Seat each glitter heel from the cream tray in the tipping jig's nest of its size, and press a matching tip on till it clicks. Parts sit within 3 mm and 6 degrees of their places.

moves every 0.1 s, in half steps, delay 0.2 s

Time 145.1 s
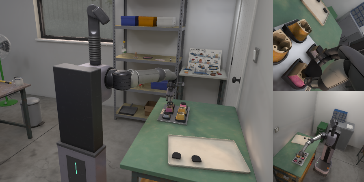C520 R566655616498600500468500405033t512515605i520560605m505560605r492535550e537592578

hold
hold
R496504500
R496512500500498498500
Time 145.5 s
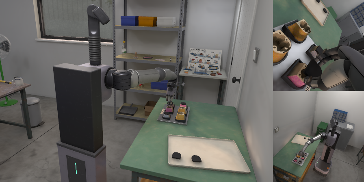C520 R566655616498600500468499405033t514515605i520560606m505560605r492535550e537592578

R496522500t499507499
R498526498
R498522498
R498514500
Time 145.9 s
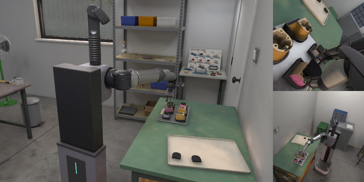C520 R566657616498600500469500405033t513515605i520560606m505560605r492535550e536592578

R498506500
hold
hold
hold
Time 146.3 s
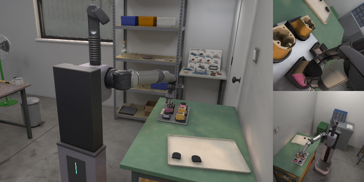C520 R566660616499600500469500405033t512515605i520560606m505560605r492535550e536595579

hold
Rt501505499m500497499
Rt500502500i500499500m500499500
R498496500t500499500i500501500m500501500
Rt500498500i500503500m500502500
Rt500497500i500504500m500504500
R498498498t500496500i500505500m500504500
Rt500495500i500507500m500507500r500499502
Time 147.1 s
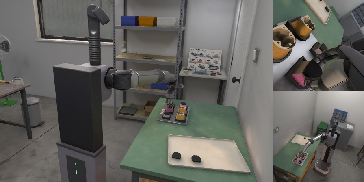C520 R566659616499600500469500405036t512513605i520562606m505561605r492535550e535595579

R496496500t501497500r500499504
R494480501500500498500t501499500
R494466505500500496500r500500503
R494466503r500500502
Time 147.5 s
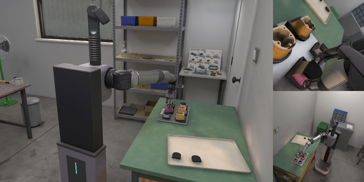C520 R566659616499600500469500405047t512509605i520569606m505568605r492534552e536594579

hold
hold
hold
hold
